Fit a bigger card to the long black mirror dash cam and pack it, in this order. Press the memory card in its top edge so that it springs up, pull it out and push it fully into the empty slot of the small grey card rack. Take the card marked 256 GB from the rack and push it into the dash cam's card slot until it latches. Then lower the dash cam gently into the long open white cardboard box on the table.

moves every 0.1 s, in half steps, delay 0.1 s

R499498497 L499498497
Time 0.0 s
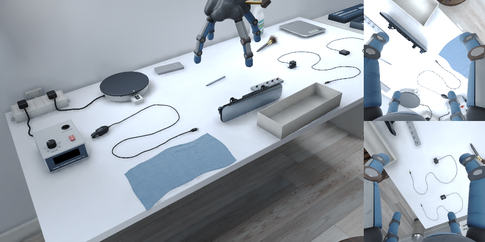C535 R629590580490600499563507577195t500390679i609500679m500609679r391500679e726539533 L525605490503600509544506410195t500610679i610500679m500390679r390500679e625552470

Ri503500499r497500499
Ri513500494r487500494
Ri523500489r477500489
Ri526500486r474500486
Ri521500486r479500486
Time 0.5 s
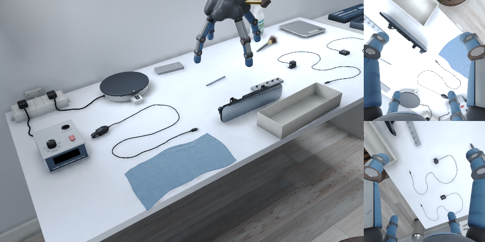C535 R629590580490600499563507577195t500390679i631500669m500609679r369500669e726539533 L525604490503600509544506410195t500610679i610500679m500390679r390500679e625552470

Ri514500489r486500489
Ri509500492r491500492
hold
Rt500501500
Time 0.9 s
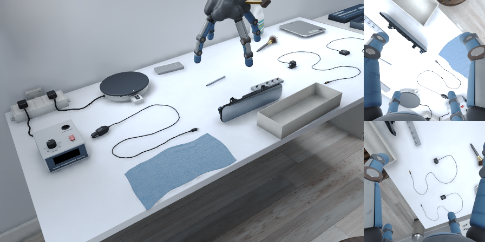C535 R629590581490600499563507577195t500390679i645500658m500609679r355500658e726539533 L525604490503600509544506410195t500610679i610500679m500390679r390500679e625552470

Rt500506500m500494500 L486500488501498503500e493484505
Rt500511500m500489500e492502503 L465500476502494505500e484466505
Rt500511500m500489500 L441500462504488509500e470478507
Rt500509500m500489500 L424500451505484512500e457502510
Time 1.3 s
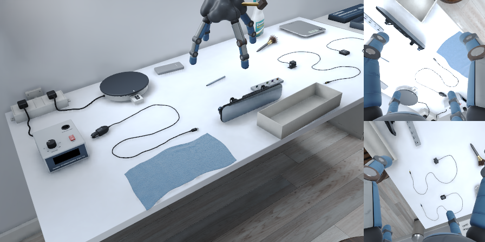C535 R629590581490600499563507577178t500401679i646500657m500599679r354500657e726539534 L518605486499599510548510413195t500610679i610500679m500390679r390500679e622547471

R490504484504502504500t500506500m500489500 L413500446505482512500e443514512
R473512469511504510500t500505500m500489500 L409500446505482512500e440512513
R457526452516506517500t500505500m500489500e506516501 L410502444506482514500e440514508
R446532438521508521500t500507500m500489500e525540495 L411500445508484515500e439514506
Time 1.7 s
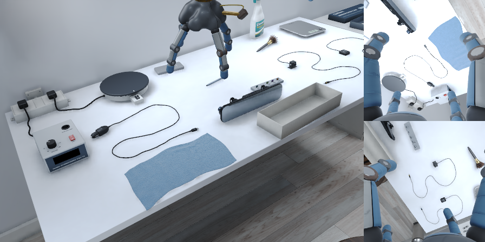C535 R623593575484598506565506576158t500409679i646500657m500586679r354500657e730542533 L498605475489598514558518421195t500610679i610500679m500390679r390500679e609549473

R442536429523508525500t500508500m500489500e527556495 L412500443507484513500e437512506
R438540427522508527500t500508500m500489500e511538496 L412500443507482513500e432522502
R436538430522508529500t500508500m500489500e511558496 L412500443509482513500e434534498
R437540429522506529500t500508500m500489500e502578496 L415504438509482513500e435530497
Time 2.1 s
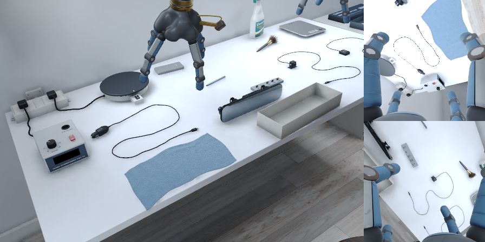C535 R609601561467591525569505572134t500419679i646500657m500573679r354500657e735552531 L478605463478596517566528430195t500610679i610500679m500390679r390500679e594552474

R435542428522506529500t500508500m500488500e493578496 L419504433506482514500e437520496
R435540428522506529500t500508500m500488500e481576497 L423502430506482514500e441516493
R435542428522506529500t500508500m500488500e471584495 L428504424506482514500e441516493
R437542429520506528500t500510500m500487500e463590493 L433504420506482514500e445516489
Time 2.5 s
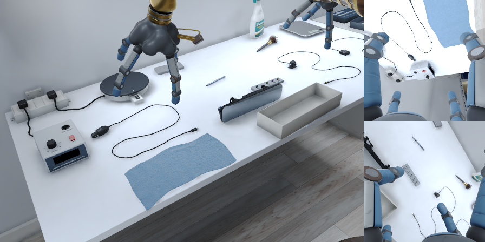C535 R594610547451577541571509570110t500429679i646500657m500559679r354500657e731569531 L460606448466592518571538441195t500610679i610500679m500390679r390500679e580555473

R435542430513506522500t500512500m500487500e445584495 L436504417505482516500e448516488
R433548433507506513500t500512500m500487495e425572498 L441504412504482515500e448518488
R432552439497508501500t500513500m500487489e405578493 L447506409505482513500e448520488
R434554445487508491500t500513500m500488487e392604475 L452506407504482515500e450522484
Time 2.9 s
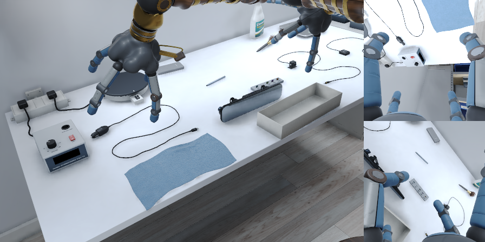C535 R579621533446569548574513566078t500444679i646500657m500542674r354500657e715587529 L447607429454587517574548453195t500610679i610500679m500390679r390500679e567558470

R438552454479506483500t500513496m500489489e390602465 L458506405504482515500e454524484
R449548463477506479500t500513490m500489494e397554478 L463504403502484514500e453524481
R459542471476506477500t500511488m500490497 L467506401502484514500e453524481
R465536476475504474500t500512488m500490499 L468506399501482516500e452526476
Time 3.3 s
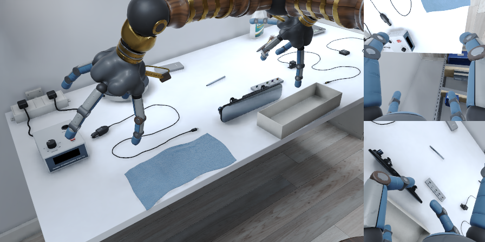C535 R567632524459584536579512560047t500461670i646500657m500528664r354500657e693600525 L437608408444582512574557463195t500610679i610500679m500390679r390500679e556562466

R468534480475504474500t500511493m500488499 L469504400503484517500e453526477
R467532481476504477500t500508496m500494499 L468504402503484517500e451522473
R467534481476504477500t500505499m500494500 L468506402504484515500
R469532482477504475500t500504500 L468504403504484515500
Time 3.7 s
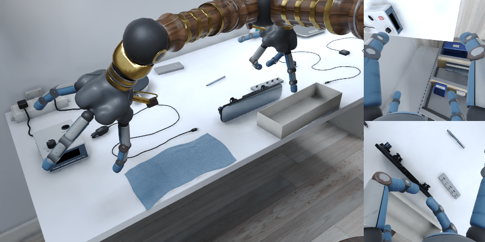C535 R560641520478595520583508556027t500472663i646500657m500519663r354500657e676597524 L429609386433574507570566474195t500610679i610500679m500390679r390500679e543567460

R469532482477504475500t500504500m500498500 L469504404504486515500e448524465
R470532483478506476500t500505500 L472504408504486515500e448520461
R476526486481504479500t500506500 L478502422504488515500e461522467
R483518489487502487500t500505500 L486500444503492513500e475516479
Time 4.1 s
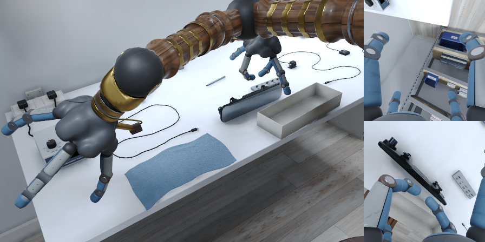C535 R554648515497600503585501552019t500478663i646500657m500517663r354500657e659594520 L421611367425566502565574483195t500610679i610500679m500390679r390500679e532571451

R494510495493502492500t500502500 L494498468
Rt500502498i498500502m500497498r502500502
Rt500502500i500500501m500500499r500500501
R503498499t500502499i499500501m500497498r501500501
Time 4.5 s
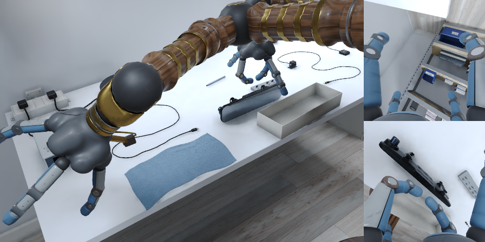C535 R553650515501600500586500551014t500482662i645500658m500515662r355500658e656594519 L420611363423564501563576484195t500610679i610500679m500390679r390500679e529572449

Rt500503498i494500505m500495497r506500505
Rt500501500i501500500m500501501r499500500
Rt500500501m500503502
hold
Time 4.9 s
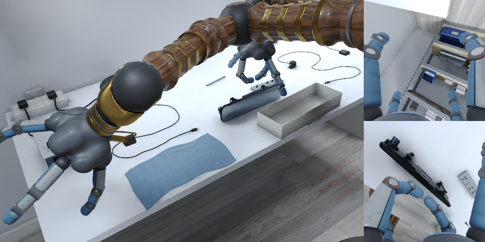C535 R553650515500600500586500551012t500484662i644500659m500515662r356500659e656594519 L420611362423564501563576484195t500610679i610500679m500390679r390500679e529572449

hold
R504496500 L504494500
R505496498
L504496500
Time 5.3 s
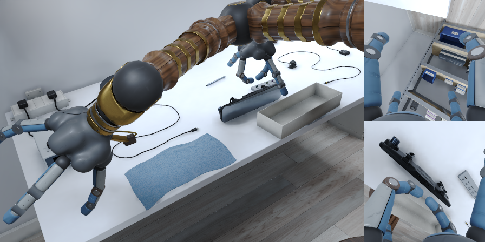C535 R553649514500600500586500551014t500483663i646500658m500517663r354500658e656594519 L420610363423564501563576484195t500610679i610500679m500390679r390500679e529572449

hold
hold
R504522504
R506542510
R505546512e503514495
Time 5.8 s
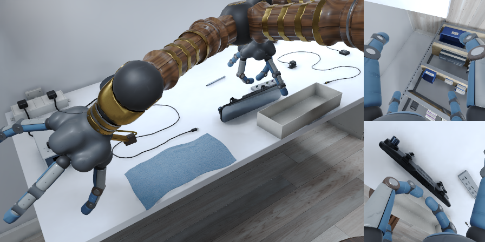C535 R553653515500600500586500551014t500483663i646500658m500517663r354500658e657596518 L420611363423564501563576484195t500610679i610500679m500390679r390500679e529572450

R504538509e502508496
R504524504
R504512502
R503506499
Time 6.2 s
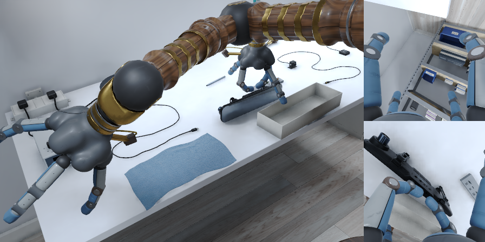C535 R554660517500600500586500551014t500483663i646500658m500517663r354500658e658598518 L420610363423564501563576484195t500610679i610500679m500390679r390500679e529572449

R503506499500502500500
R503506499
R503506499
hold
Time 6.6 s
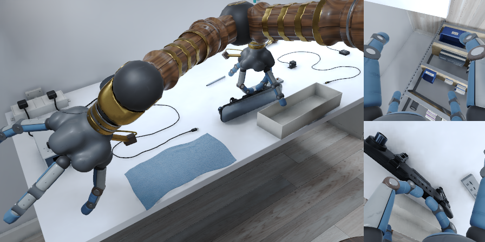C535 R554662517501600500586499550014t500483663i646500658m500517663r354500658e658599517 L420611363423564501563576484195t500610679i610500679m500390679r390500679e529572449

hold
hold
R503500499
R503502499t500500501
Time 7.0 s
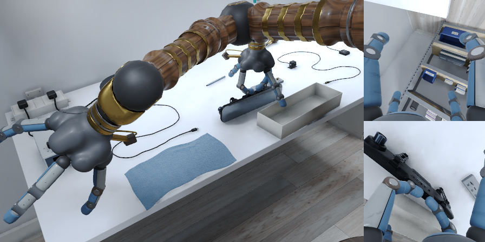C535 R554662517501600500586500550014t500483662i646500658m500517663r354500658e658599517 L420611363423564501563576484195t500610679i610500679m500390679r390500679e529572450

hold
hold
hold
hold
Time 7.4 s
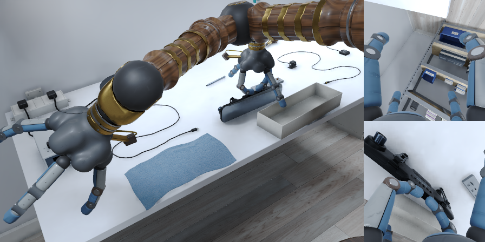C535 R554663517500600500586500550013t500484663i646500658m500517663r354500658e658599517 L420611363423564501563576484195t500610679i610500679m500390679r390500679e529572450

R503502499
Rt500499501
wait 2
R504498500
R504494500
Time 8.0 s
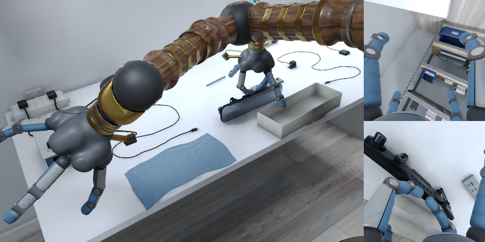C535 R554663517500600500586500550013t500484663i646500658m500517663r354500658e658599517 L420611363423564501563576484195t500610679i610500679m500390679r390500679e529572450

R502490501
R501488498
R497490496
R494492495t500500499
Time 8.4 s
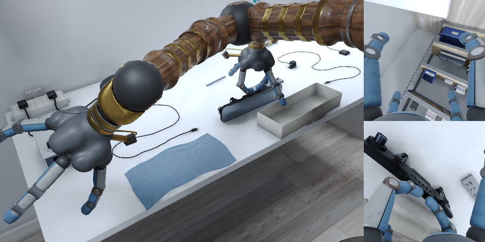C535 R554661517501600500586500550014t500483664i646500658m500517663r354500658e657598517 L420611363423564501563576484195t500610679i610500679m500390679r390500679e529572450

R492496494
R493500492
R496504494
R501506498
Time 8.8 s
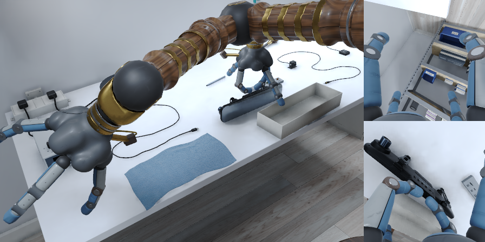C535 R551661516501600500586499550014t500483663i646500658m500517663r354500658e655598517 L420611363423564501563576484195t500610679i610500679m500390679r390500679e529572449

R503504499
R503502499
hold
hold
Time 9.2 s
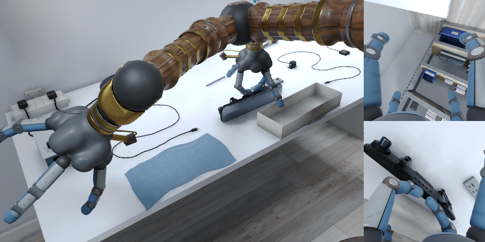C535 R551662516501600500586499550014t500483663i646500658m500517663r354500658e656599516 L420610363423564501563576484195t500610679i610500679m500390679r390500679e529572450

hold
R502500501
hold
R503502499
hold
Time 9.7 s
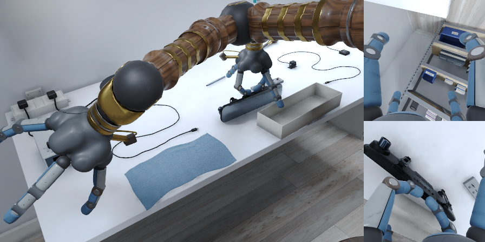C535 R551663516501600500586499550014t500483663i646500658m500517663r354500658e655599516 L420611363423564501563576484195t500610679i610500679m500390679r390500679e529572450

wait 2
Rt500505500m500495500
hold
Rt500505500m500495500
Rt500505500m500495500
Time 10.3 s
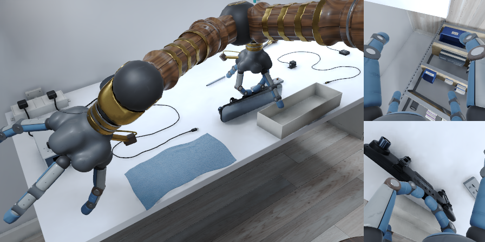C535 R551663516501600500586499550006t500487663i646500658m500513663r354500658e656599516 L420611363423564501563576484195t500610679i610500679m500390679r390500679e529572450

Rt500505500m500501500
Rt500502498i499500501m500496497r501500501
Rt500502496i496500504m500494495r504500504
Rt500503496i494500505m500491494r506500505
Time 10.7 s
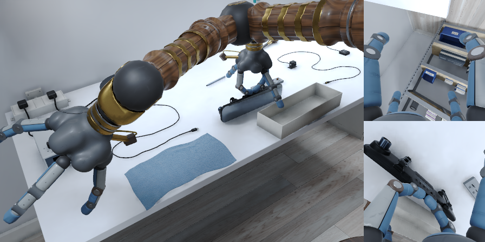C535 R551662516501600500586499550004t500489663i645500658m500513663r355500658e655599516 L420611363423564501563576484195t500610679i610500679m500390679r390500679e529572450

Ri492500506m500491495r508500506
Rt500506497i494500505m500491495r506500505
Rt500506496i492500506m500490494r508500506
Rt500507495i492500505m500490493r508500505
